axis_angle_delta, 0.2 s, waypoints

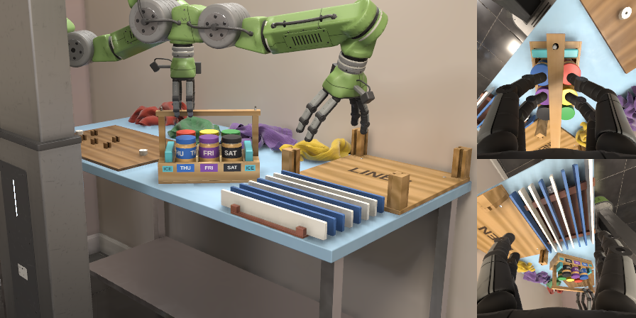R 290 -607 221, 11 33 -94, -95 31 0, 126, tips 18 -74 147, 18 74 147, -18 74 147, -18 -74 147. L 290 -100 191, 0 0 -100, 71 71 0, 31, tips 18 23 147, 18 -23 146, -18 -23 147, -18 23 147. Base. Camera -818 -1402 532, 69 67 -27, 70 -71 0

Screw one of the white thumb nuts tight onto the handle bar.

right position: 0.0 0.1 -0.1; index: 0.0 0.0 0.0; middle: 0.0 0.0 0.0; ring: 0.0 0.0 0.0
left position: 0.7 0.7 4.0; rotation: -0.15 -0.16 0.97 0.5; gripper: 3.4; thumb: 0.0 0.3 0.0; index: 0.0 -0.3 0.1; middle: 0.0 -0.3 0.0; ring: 0.0 0.3 0.0
base: 0.0 0.0 0.0
